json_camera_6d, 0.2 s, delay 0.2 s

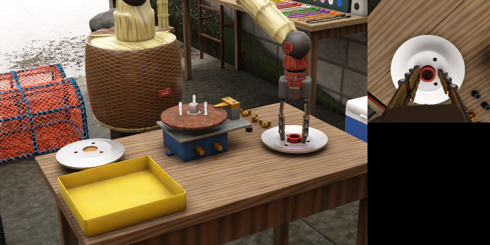R 335 35 1732, 4 93 37, -97 -5 23, 50. Base. Camera 727, -4 -93 -37
{"arm": {"position": [0.335, 0.035, 1.732], "rotation": [-0.228, 0.366, -0.902, -0.973, -0.047, 0.227], "gripper": 0.050}, "base": [0.000, 0.000, 0.000]}

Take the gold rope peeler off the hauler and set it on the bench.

{"arm": {"position": [0.334, 0.009, 1.722], "rotation": [-0.186, 0.368, -0.911, -0.982, -0.033, 0.187], "gripper": 0.078}, "base": [0.000, 0.000, 0.000]}
